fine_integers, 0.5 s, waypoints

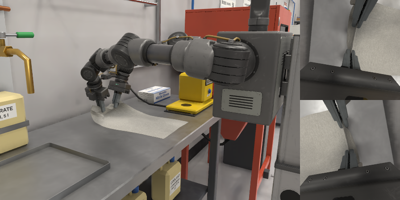R 721 -40 54, 8 34 -94, 100 -4 7, 3. L 725 50 54, 4 -34 -94, -100 4 -6, 3. Camera -139 979 405, 52 -82 -24, -85 -53 0
72070,-3963,5443,-20931,-20282,-4405,286,72479,5006,5443,19943,-21066,4169,326

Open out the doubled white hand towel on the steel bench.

72790,-4045,3961,-21005,-20466,-4719,474,73163,5021,3925,20005,-21266,4564,609
